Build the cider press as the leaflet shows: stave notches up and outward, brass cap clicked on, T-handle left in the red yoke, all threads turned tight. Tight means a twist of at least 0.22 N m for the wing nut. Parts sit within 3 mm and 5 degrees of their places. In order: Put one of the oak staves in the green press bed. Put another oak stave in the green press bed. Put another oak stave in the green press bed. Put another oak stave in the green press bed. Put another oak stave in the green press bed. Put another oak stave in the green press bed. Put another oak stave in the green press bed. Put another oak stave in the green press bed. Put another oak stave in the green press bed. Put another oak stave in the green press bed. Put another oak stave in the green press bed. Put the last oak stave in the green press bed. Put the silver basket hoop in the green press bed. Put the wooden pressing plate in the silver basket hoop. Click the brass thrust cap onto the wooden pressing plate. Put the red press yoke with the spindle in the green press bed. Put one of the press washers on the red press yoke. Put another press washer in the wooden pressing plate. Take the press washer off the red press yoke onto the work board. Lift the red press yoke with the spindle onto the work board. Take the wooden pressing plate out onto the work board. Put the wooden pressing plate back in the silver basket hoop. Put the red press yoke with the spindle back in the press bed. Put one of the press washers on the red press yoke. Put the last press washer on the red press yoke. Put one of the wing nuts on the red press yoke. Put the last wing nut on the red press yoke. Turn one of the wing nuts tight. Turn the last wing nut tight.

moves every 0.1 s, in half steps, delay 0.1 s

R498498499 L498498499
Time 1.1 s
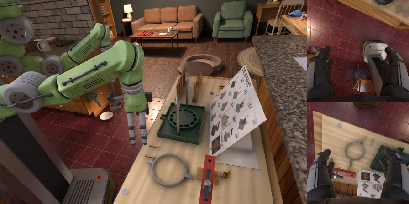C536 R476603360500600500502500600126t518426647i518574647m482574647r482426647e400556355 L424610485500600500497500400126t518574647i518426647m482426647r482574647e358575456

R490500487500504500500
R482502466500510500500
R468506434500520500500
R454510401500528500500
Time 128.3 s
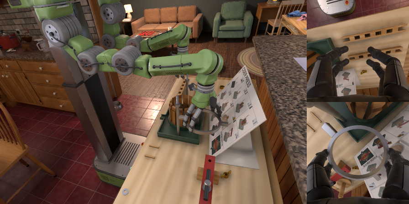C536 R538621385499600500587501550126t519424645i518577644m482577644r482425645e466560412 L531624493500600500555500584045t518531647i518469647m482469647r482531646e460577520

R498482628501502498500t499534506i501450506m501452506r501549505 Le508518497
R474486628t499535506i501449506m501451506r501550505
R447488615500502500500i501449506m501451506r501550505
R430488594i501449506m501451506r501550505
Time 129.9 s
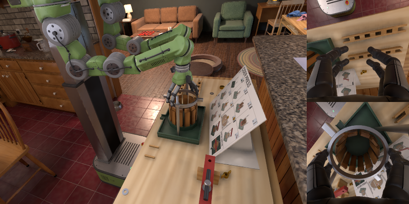C536 R522621425500600499587500549126t519424645i518578644m482577644r482425645e446573433 L531624493500600500555500584045t518531647i518469647m482469647r482531646e461579519

R500504491504500502500i501450506m501451506r501549505
R499506493i501450506m501451506r501549505
R497508497i501450506m501452506r501549505
R496510500t498536506i501450506m501452506r501549505
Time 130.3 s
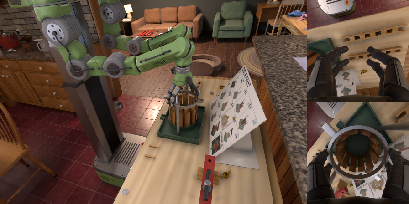C536 R522622424499600501587500549126t519424645i518578644m482577644r482425645e447573432 L531624493500600500555500584045t518531647i518469647m482469647r482531646e461579519

R497510501501500498500i501450506m501452506r501549505
R497510501i501450506m501451506r501549505
R497510501i501450506m501451506r501550505
R498510499i501450506m501451506r501550505
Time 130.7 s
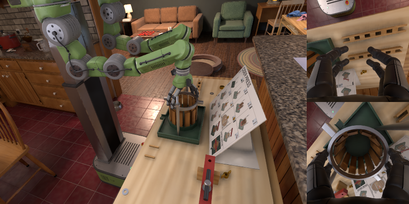C536 R522625424500600501587499549126t519424645i518578644m482577644r482425645e446575432 L531624493500600500555500584045t518531647i518469647m482469647r482531646e461579519

R498510499i501450506m501451506r502550505
R498510499t499537506i502450506m502451506r502550505
R497510501i502450506m502451506r502550505
R497508501i502450506m502451506r502550505
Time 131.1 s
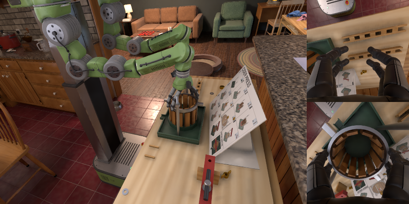C536 R522627424500600501587500549126t519425645i518578644m482577644r482425645e446576432 L531624493500600500555500584045t518531647i518469647m482469647r482531646e461579519

R497506501i502450506m502451506r502550505
Ri502450506m502451506r502550505
Rt498535506i502452507m502454507r502548506
Rt498530506i502460507m502461507r502540506
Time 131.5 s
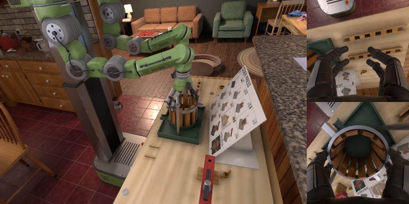C536 R522629424499600501587500549126t519424645i518578644m482577644r482425645e446577432 L531624493500600500555500584045t518531647i518469647m482469647r482531646e461579519

Rt499525506i501466507m501467507r501534506
Rt500508503i500489504m500489504r500511504
R497498501t500499500i500501500m500500501r500499500
Rt500499500i500501499m500501499
R497496501t500499500i500501499m500501499r500499500
Rt500499500i500501499m500501499r500499500
R496492498t500495497i500505496m500506496r500495497
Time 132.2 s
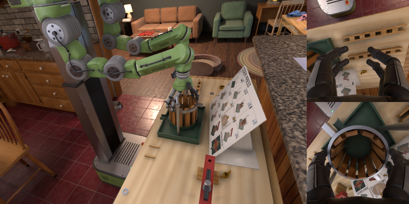C536 R522629424500600501587500549126t519421644i518581642m482580642r482421644e446577432 L531624493500600500555500584045t518531647i518469647m482469647r482531646e461579519

R496474498t500490494i500511493m500512493r500490494
R495452496t500493495m500510493r500492495
R488432482i500505497m500505497r500496498
R478424460500502500500i500500501m500499500
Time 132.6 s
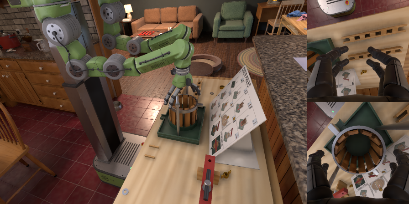C536 R521622424500600502587499549126t519413639i518590636m482590636r482413639e446575432 L531624493500600500555500584045t518531647i518469647m482469647r482531646e461579519

R465426426499506502500t500501500i500497502m500498502r500501500
R454434397499508502500i500496503m500496503
R447452376499508502500r500501500e478460455 Le503502499
R445472367499508502500
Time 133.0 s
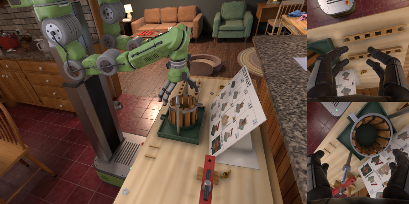C536 R514608408501600501589499546126t519414639i518588638m482588638r482414639e443567427 L531624493500600500555500584045t518531647i518469647m482469647r482531646e461579519

R446488365499506502500i500499501
R443502366
R442506368
R440512369497498501500
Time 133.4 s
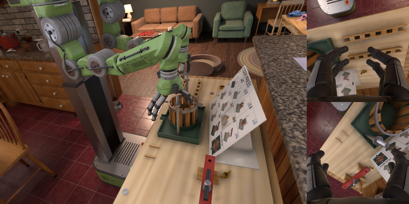C536 R503606380500600502590499543126t519414639i518586639m482587639r482414639e438563417 L531624493500600500555500584045t518531647i518469647m482469647r482531646e461579519

R438516372498496499500
R436516371498494499500
R436516371496494500500
R438516379496494500500
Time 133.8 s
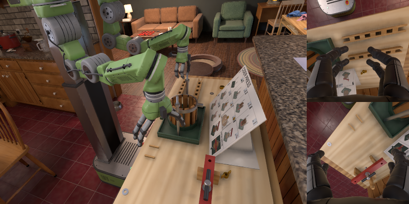C536 R491609354500600502589499546126t519414639i518586639m482587639r482414639e435563406 L531624493500600500555500584045t518531647i518469647m482469647r482531646e461579519

R449514401
R463510429498498499500
R479504463498498499500
hold
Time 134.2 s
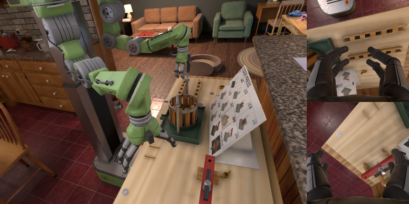C536 R481612335500600501588499548126t519414639i518586639m482587639r482414639e433563395 L531624492500600500555500584045t518531647i518469647m482469647r482531646e461579519

hold
hold
hold
hold
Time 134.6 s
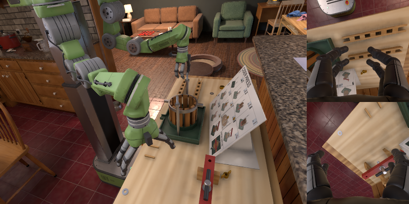C536 R481612335500600500587499549126t519414639i518586639m482587639r482414639e433563394 L531624493500600500555500584045t518531647i518469647m482469647r482531646e461579519

R501498503
R500498504
hold
hold
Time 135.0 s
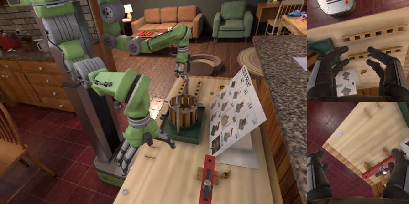C536 R481612335500600500587499549126t519414639i518586639m482587639r482414639e433563394 L531624492500600500555500584045t518531647i518469647m482469647r482531646e461579519

hold
Rt500500501
Rt500502502i500498501m500498502r500502501
Rt500505504i500494504m500494504r500505504
Rt500509506i500490506m500490506r500509506
Rt500509506i500490506m500490506r500510506
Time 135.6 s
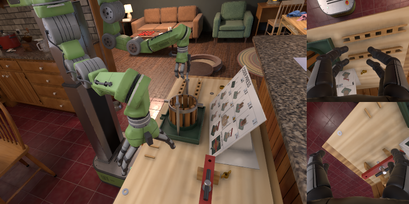C536 R481612335500600500587499549126t519416641i518584641m482585640r482416640e433563394 L531624493500600500555500584045t518531647i518469647m482469647r482531646e461579519

Rt500507504m500493504
hold
Rm500498501r500502501
hold
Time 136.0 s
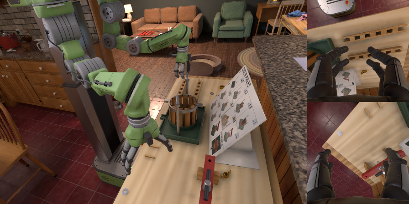C536 R481612335500600500587499549126t519426647i518574646m482574646r482426646e433563394 L531624493500600500555500584045t518531647i518469647m482469647r482531646e461579519

Rt500502499i500497500m500496500r500504500
Rt500508499i500491500m500491500r500509500
R499496502t500511500i500488500m500488500r500512500
Rt500511500i500489500m500488500r500512500
Rt500508500i500489500m500488500r500512500
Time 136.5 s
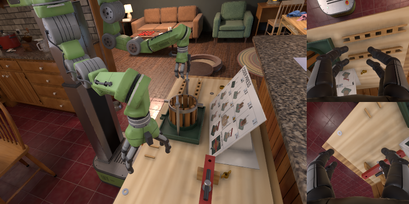C536 R481612335500600500587499549111t519436647i518563647m482563647r482437647e433563394 L531624493500600500555500584045t518531647i518469647m482469647r482531646e461579519

R497498503t500506500i500489500m500488500r500512500
Rt500505500i500489500m500488500r500512500
Rt500506500i500489500m500488500r500512500
Rt500507500i500489500m500488500r500512500 B499496504
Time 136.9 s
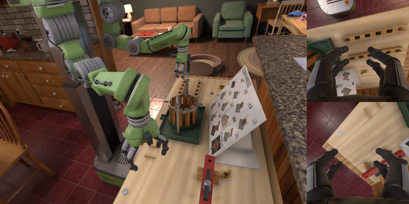C536 R481612335500600500587499549089t519445647i518550647m482548647r482452647e433563394 L531624493500600500555500584045t518531647i518469647m482469647r482531646e461579519

Rt500508500i500488500m500488500r500512500 B498490511
Rt500509500i500488500m500488500r500512500 B496481520
Rt500509500i500488500m500488500r500512500 B494472528
Rt500509500i500488500m500488500r500512500 B492464536
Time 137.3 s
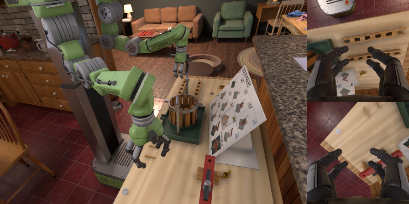C536 R485612335500600500585500552065t519455647i518536647m482534647r482466647e434563392 L529624494499600500551501586045t518531647i518469647m482469647r482531646e458579518

Rt500511500i500493500m500495500r500505500 B492457544
Rt500512500i500494500m500495500r500505500 B491451550
Rt500512500i500496500 B490445556
Rt500503499i500493498m500492498r500507498 L500500500500498500500 B489441560
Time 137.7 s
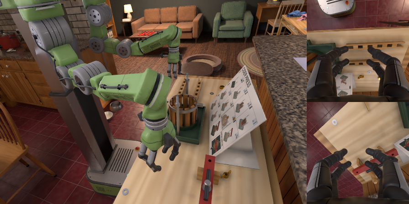C536 R494612330500600500578499562041t519469647i518526647m482525647r482475647e436563382 L517624494500600500540500592045t518531647i518469647m482469647r482531646e446579510

Rt500513496i500478493m500479493r500521493 B489438564
Rt500501500i500499500m500499500r500501500 B489436566
Rt500510498i500491498m500493498r500508498 B489434567
Rt500498502i500511503m500512503r500489503 B489434567
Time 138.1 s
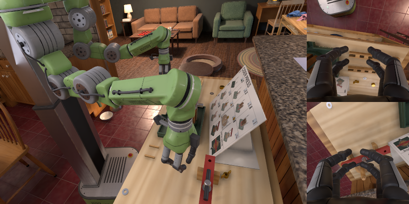C536 R509612328500600500565499576022t519477645i518515644m482515644r482485644e443563369 L502624493500600500522500598045t518531647i518469647m482469647r482531646e429579496

Rt500498501m500509502r500491502 B489436566
B490439563
B490442559
B490447554
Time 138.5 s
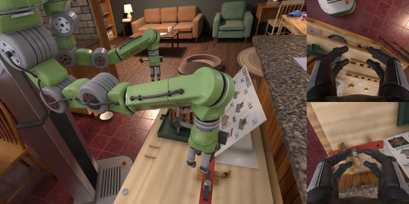C536 R525612327500600501550499586030t519477646i518523646m482523646r482477646e452563356 L487624489500600500503500600045t518531647i518469647m482469647r482531646e415579479

B491453548
L497500503 B492460542
B494467535
B495475526
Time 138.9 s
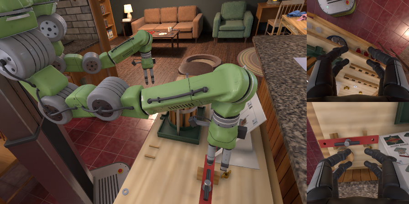C536 R536612329500600501538499592031t519476646i518524646m482524646r482476646e461563348 L477624484500600500490500600045t518531647i518469647m482469647r482531646e406579464

B496483517
B498492508
hold
hold
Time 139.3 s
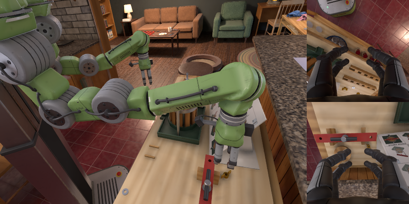C536 R539612330500600501534499594031t519476646i518524646m482524646r482476646e464563345 L474624483500600500486500599045t518531647i518469647m482469647r482531646e403579458

hold
hold
hold
hold
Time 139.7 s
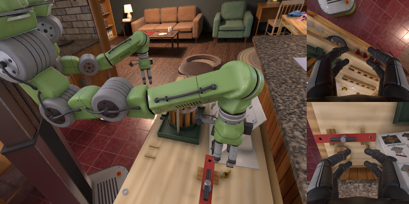C536 R539612331500600500535500594031t519476646i518524646m482524646r482476646e464563345 L474624483500600500486500599045t518531647i518469647m482469647r482531646e404579458

hold
hold
hold
R503500484
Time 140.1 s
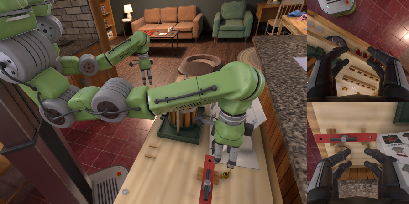C536 R539612331500600501535499594031t519476646i518524646m482524646r482476646e464563345 L474624483500600500486500599045t518531647i518469647m482469647r482531646e404579458

R509504460
R520510430
R528516407
R531524396
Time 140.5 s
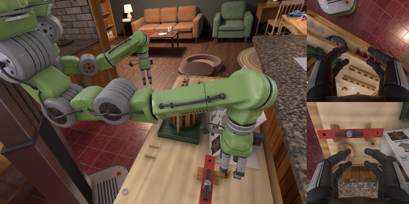C536 R542614321500600501535500594031t519476646i518524646m482524646r482476646e467562341 L474624483500600500486500599045t518531647i518469647m482469647r482531646e404579458

R530530397498502499500
R523538418
R514544443
R507548470
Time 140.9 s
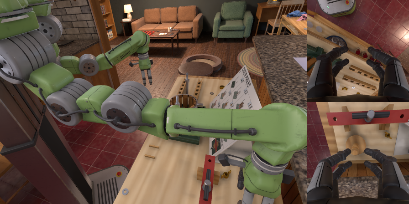C536 R548621302498600501535500594031t519476646i518524646m482524646r482476646e476558330 L475624483500600500486500599045t518531647i518469647m482469647r482531646e403579458

R500542489
R498524499
hold
R497498501499500497500
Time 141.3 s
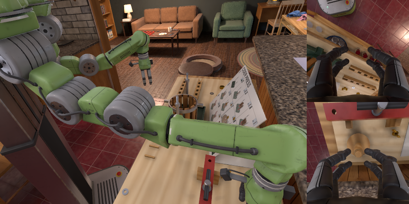C536 R549628299499600500535500594031t519476646i518524646m482524646r482476646e477561328 L474624483500600500486500599045t518531647i518469647m482469647r482531646e403579458

hold
R497498501
R499496502
R501484503
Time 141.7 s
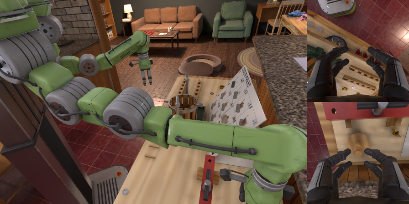C536 R549628299500600500535500594031t519476646i518524646m482524646r482476646e477562328 L474624483500600500486500599045t518531647i518469647m482469647r482531646e404579458

R502474505
R501490503
R499514502e504512502 Le502498501
R497518501
